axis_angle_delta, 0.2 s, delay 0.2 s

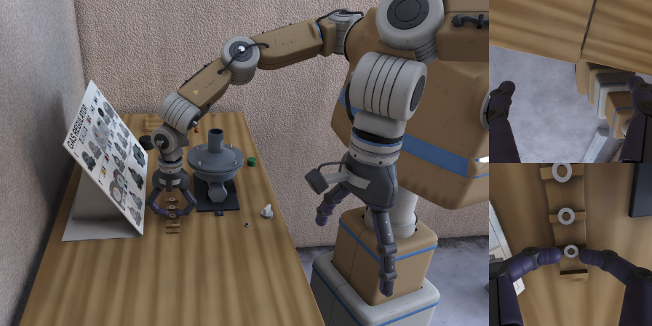R 501 -259 14, 0 0 -100, -92 40 0, 17, tips 0 -18 130, 0 16 130. L 398 294 321, 0 0 -100, 0 -100 0, 126, tips 0 75 146, 0 -74 147. Base. Camera 744 649 714, -38 -78 -49, -91 41 5

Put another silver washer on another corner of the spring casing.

right position: 0.0 0.0 -0.4; rotation: -0.09 -0.97 0.24 0.1; gripper: 1.1; thumb: 0.0 0.6 0.1; index: 0.0 -0.4 0.1
left position: 0.0 0.0 0.0
base: 0.0 0.0 0.0
